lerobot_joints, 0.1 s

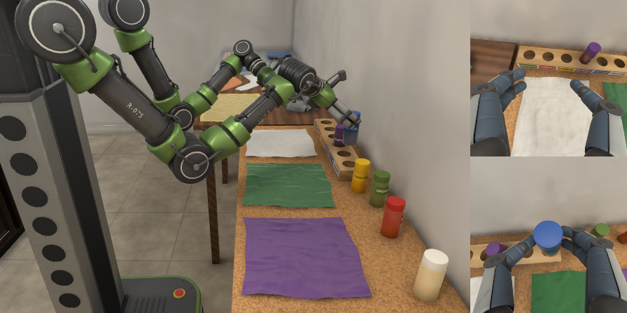R joints -26 29 94 17 -65 102, 727 65 1011, 76 -6 -64, -7 -100 1, 35, tips 0 -27 145, 12 25 146, -12 26 146. L joints 33 14 113 63 -103 64, 607 371 992, 77 -5 -64, -6 -100 0, 69, tips 0 43 146, 12 -43 146, -12 -43 146. Torso joints 570. Base. Camera 378 -862 1369, 1 89 -45, 100 -3 -2
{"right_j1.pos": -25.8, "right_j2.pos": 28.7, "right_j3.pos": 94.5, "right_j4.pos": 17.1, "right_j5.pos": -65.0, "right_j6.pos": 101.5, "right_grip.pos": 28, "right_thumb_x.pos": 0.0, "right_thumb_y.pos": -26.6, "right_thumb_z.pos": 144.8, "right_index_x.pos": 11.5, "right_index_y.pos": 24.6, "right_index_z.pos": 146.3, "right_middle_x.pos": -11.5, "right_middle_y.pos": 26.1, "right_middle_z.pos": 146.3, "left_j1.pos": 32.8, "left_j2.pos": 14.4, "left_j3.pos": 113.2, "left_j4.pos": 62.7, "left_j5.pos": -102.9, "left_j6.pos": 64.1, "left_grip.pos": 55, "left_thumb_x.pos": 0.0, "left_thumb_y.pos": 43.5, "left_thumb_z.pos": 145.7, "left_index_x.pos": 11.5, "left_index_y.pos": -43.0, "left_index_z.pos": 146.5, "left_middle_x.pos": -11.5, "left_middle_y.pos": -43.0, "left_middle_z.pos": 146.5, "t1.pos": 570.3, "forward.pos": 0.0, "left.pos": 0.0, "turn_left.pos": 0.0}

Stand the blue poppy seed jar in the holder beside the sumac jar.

{"right_j1.pos": -30.0, "right_j2.pos": 32.8, "right_j3.pos": 85.5, "right_j4.pos": 13.9, "right_j5.pos": -59.2, "right_j6.pos": 103.8, "right_grip.pos": 16, "right_thumb_x.pos": 0.0, "right_thumb_y.pos": -13.9, "right_thumb_z.pos": 141.4, "right_index_x.pos": 11.5, "right_index_y.pos": 14.8, "right_index_z.pos": 143.5, "right_middle_x.pos": -11.5, "right_middle_y.pos": 17.0, "right_middle_z.pos": 144.0, "left_j1.pos": 32.8, "left_j2.pos": 14.4, "left_j3.pos": 113.2, "left_j4.pos": 62.8, "left_j5.pos": -102.9, "left_j6.pos": 64.1, "left_grip.pos": 55, "left_thumb_x.pos": 0.0, "left_thumb_y.pos": 43.8, "left_thumb_z.pos": 145.7, "left_index_x.pos": 11.5, "left_index_y.pos": -42.9, "left_index_z.pos": 146.6, "left_middle_x.pos": -11.5, "left_middle_y.pos": -42.9, "left_middle_z.pos": 146.6, "t1.pos": 570.3, "forward.pos": 0.0, "left.pos": 0.0, "turn_left.pos": 0.0}
